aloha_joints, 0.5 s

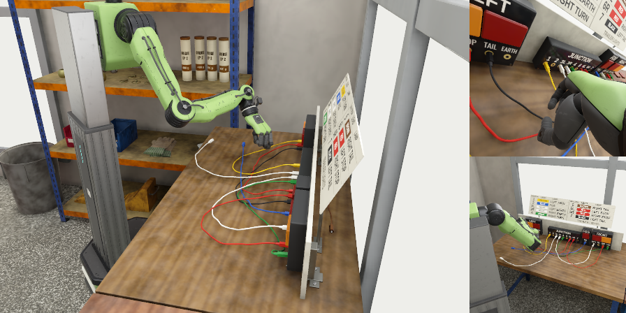R joints 2 38 97 -98 89, 406 -482 67, -1 -2 -100, 1 -100 2, 7, tips 17 31 107, 18 63 108, 6 43 74, -10 40 66. Torso joints 773. Base. Camera -480 -1535 697, 52 73 -44, 81 -58 0
[0.026, 0.662, 1.696, -1.717, 1.546, 0.07, 0.017, 0.031, 0.107, 0.018, 0.063, 0.108, 0.006, 0.043, 0.074, -0.010, 0.040, 0.066, 0.773, 0.000, 0.000, 0.000]

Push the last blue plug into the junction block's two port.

[-0.149, 0.529, 1.941, -1.426, 1.305, 0.07, 0.018, 0.032, 0.107, 0.017, 0.063, 0.108, 0.006, 0.043, 0.074, -0.010, 0.040, 0.066, 0.773, 0.000, 0.000, 0.000]
